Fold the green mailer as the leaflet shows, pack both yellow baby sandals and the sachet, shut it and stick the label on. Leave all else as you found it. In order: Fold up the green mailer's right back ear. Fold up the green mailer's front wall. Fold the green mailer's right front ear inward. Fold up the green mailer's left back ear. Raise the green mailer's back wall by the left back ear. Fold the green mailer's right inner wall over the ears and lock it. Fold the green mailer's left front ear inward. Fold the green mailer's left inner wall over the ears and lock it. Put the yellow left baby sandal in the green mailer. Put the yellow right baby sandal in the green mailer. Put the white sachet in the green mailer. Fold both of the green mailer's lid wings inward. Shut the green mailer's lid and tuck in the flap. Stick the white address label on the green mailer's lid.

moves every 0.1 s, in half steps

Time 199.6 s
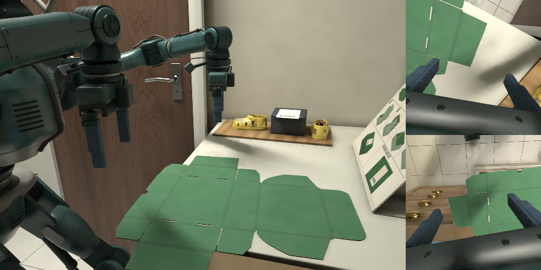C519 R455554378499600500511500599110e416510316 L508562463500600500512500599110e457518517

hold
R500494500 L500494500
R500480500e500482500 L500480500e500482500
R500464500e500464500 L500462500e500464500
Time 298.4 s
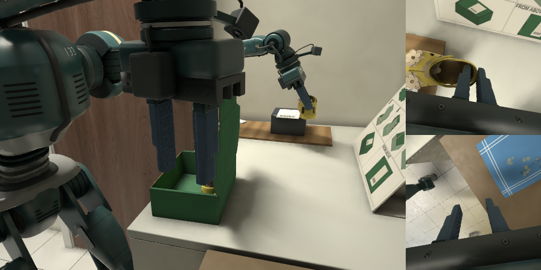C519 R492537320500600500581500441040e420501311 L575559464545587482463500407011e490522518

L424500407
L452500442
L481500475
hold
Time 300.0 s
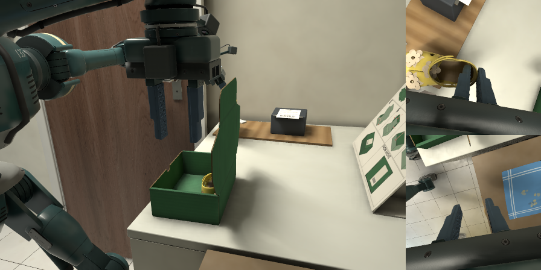C519 R488536347500600500594500467040e422501318 L521559497548587495490500400011e430521536

hold
hold
hold
hold
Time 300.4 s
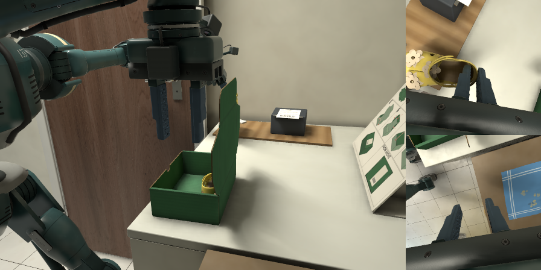C519 R489537347500600500594500466040e423501318 L523559497548588495490500401011e431521536

hold
hold
L496500493
L482502453500504500500
L465504409500508500500
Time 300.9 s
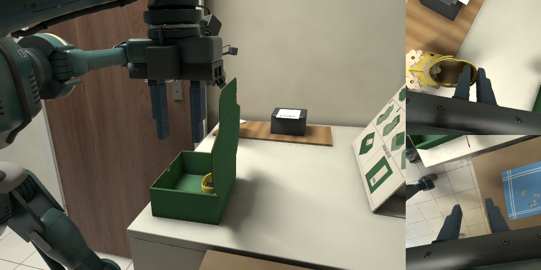C519 R489537347500600500594500466040e423501318 L521559493548588494489499401011e431521536

L457504386500510502500
L454506383498510502500
L454506383498510502500
L454506385498510502500e539492470
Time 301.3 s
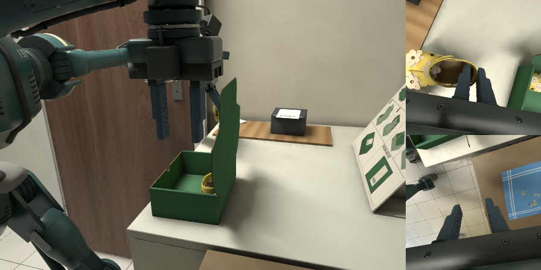C519 R489537347500600500594500466040e423501318 L511561470547588491482499402011e437521532

L456506382498510502500
L456506384498510500500
L454508385498510500500
L454508385498510502500
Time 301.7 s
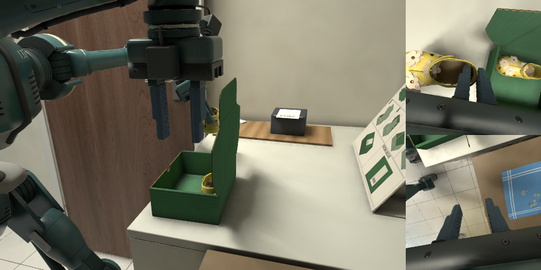C519 R489537347500600500594500466040e423502318 L502562446545588487476498403011e447520522

L454508383498510502500
L456510382498510500500e554498426
L454512385498510500500e551498418
L454510385498510500500e547496409
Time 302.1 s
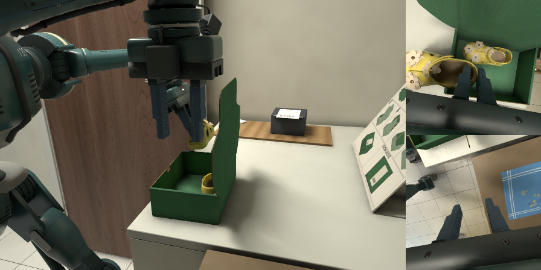C519 R489536347500600500594500466040e423501318 L492564422543589483469497405011e459520506

L454512385498510500500e542498404
L458508392498508500500
L472506432498506500500
L489502474
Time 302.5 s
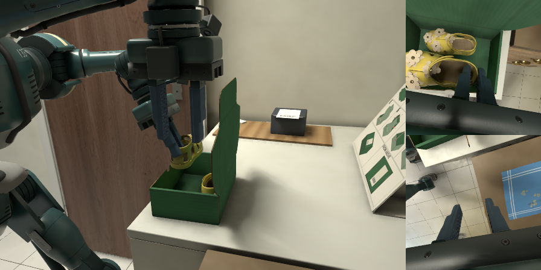C519 R489537347500600500594500466040e423501318 L483566401542589480464496407011e465520488

hold
hold
hold
hold
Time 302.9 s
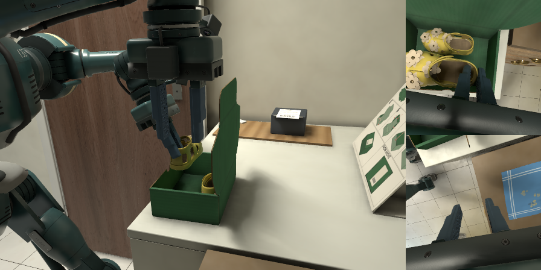C519 R489537347500600500594500466040e423501318 L483566401542588479463495407011e465520488

L498522500501504504500
L496544501501506506500
L498560502
L498560502500502502500
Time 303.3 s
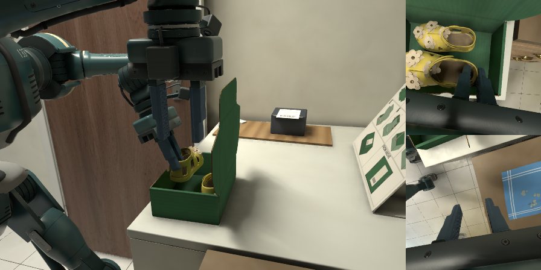C519 R489537347500600500594500466040e423501318 L483575401538590478461495408011e465524489

L498560500
L500556500
L500548500
L500534500500500500513
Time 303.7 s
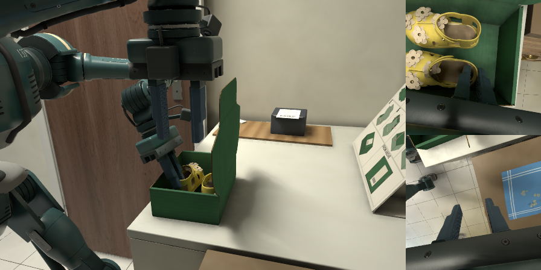C519 R489537347500600500594500466040e423501318 L483586401538590478460494408011e465530489

L500516500
L500506500
hold
hold
hold
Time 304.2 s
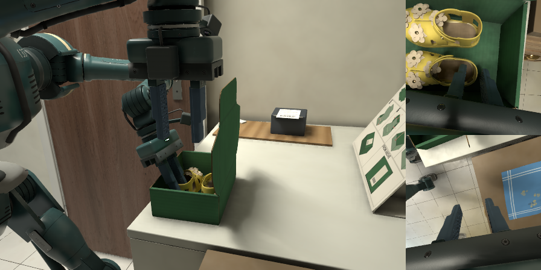C519 R489537347500600500594500466040e423501318 L483587401538590478460494408024e465532488

L489474506
L480448512
L483424518502502500500e499456515
L497424527506508501500e497448523
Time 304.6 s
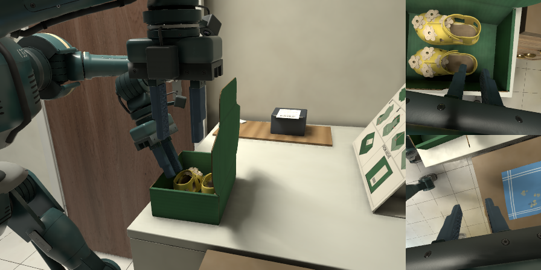C519 R489537347500600500594500466040e423501318 L480576404538590479459495409024e465527491

L517444562516520499500
L530472600526534499500
L539488623532542498500
L542492626532544498500
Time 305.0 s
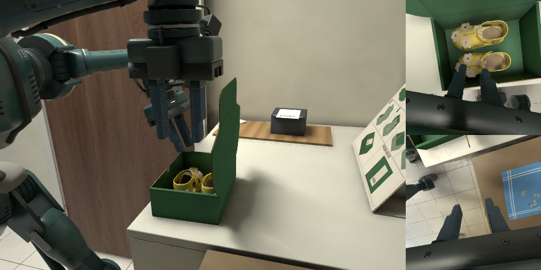C519 R489537347500600500594500466040e423501318 L486570424535592486439512422024e459520505

L542494626535544499500
L542494628535542499500
L542494626534542497500
L542494626533544500500e448490557
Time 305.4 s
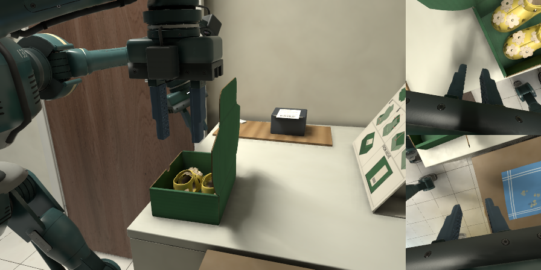C519 R489537347500600500594500466040e423501318 L496569451535594498419529449024e449519520

L542496626533546502500
L542498626533546502540
L540502627533546503500
L537502623534544505500
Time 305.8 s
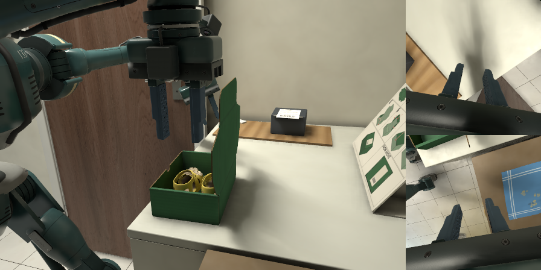C519 R489537347500600500594500466040e423502318 L505568477534594508407535485038e439519530

L536504617534544505500
L536506617532544508500
L534510618533544510500
L533512616533544512500e480498512
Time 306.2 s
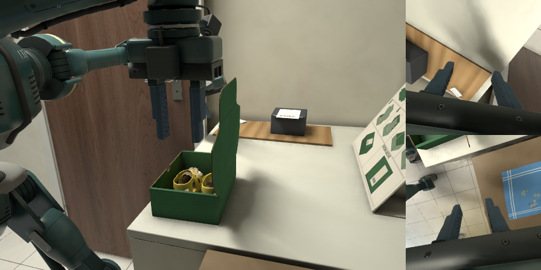C519 R489537347500600500594500466040e423502318 L512570501533593519407529522064e433520534

L533512616533544512500e485496509
L534510618533544512500
L534512618533544512500
L535514613533544512500
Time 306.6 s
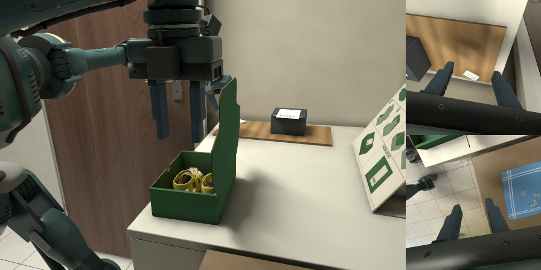C519 R489537347500600500594500466040e423501318 L520573525533590530417512555064e431520536

L536514607531538510500
L536514597524530509500
L536516578513518505500
L534518558
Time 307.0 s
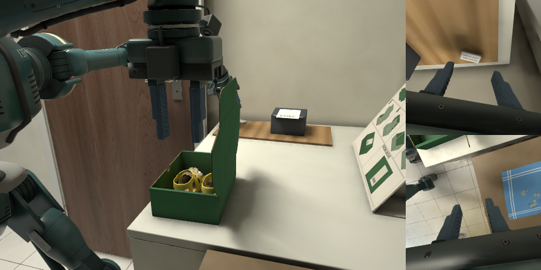C519 R489537347500600500594500466040e423501318 L527576544534587536428499570064e433521534

L523512532502502498500
hold
hold
hold
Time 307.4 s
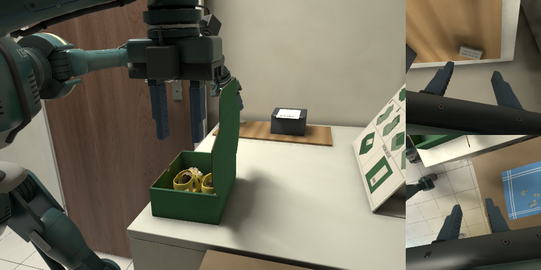C519 R489537347500600500594500466040e423501318 L529577547535586536429500570064e435522533

hold
hold
L513522505
L525542511
L527548515
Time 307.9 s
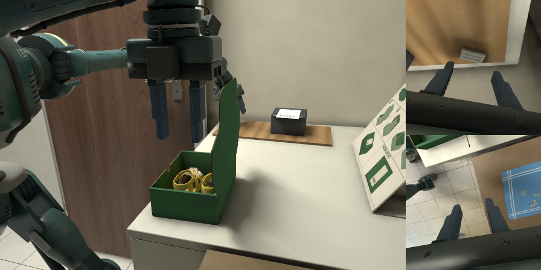C519 R489537347500600500594500466040e423501318 L533582548535586536429500570064e438523531

L523540514
L517534513
L513530512
L513528512
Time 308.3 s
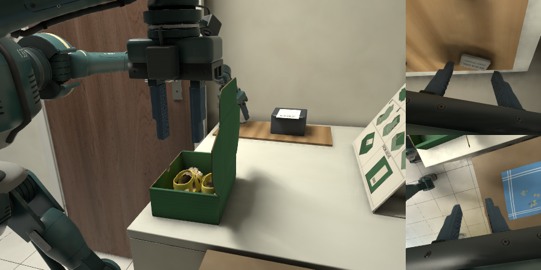C519 R489537347500600500594500466040e423501318 L536589551535586536429500570064e443526527

L510526510
L507516507
hold
L500500500
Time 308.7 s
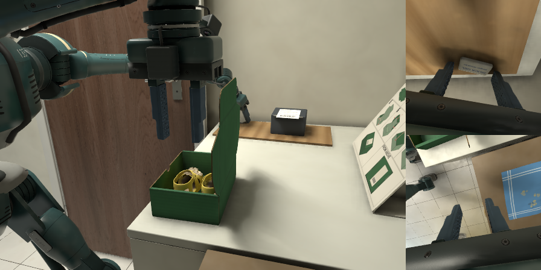C519 R489537347500600500594500466040e423501318 L537592552535586536429500570064e445528525

L500500498500500500479
L500500500
hold
hold
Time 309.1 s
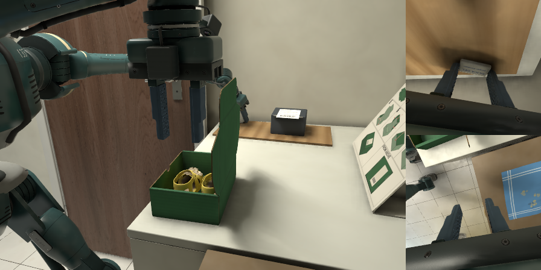C519 R489537347500600500594500466040e423501318 L537592552535586536429500570046e445528525

hold
hold
L488468482
L474436464
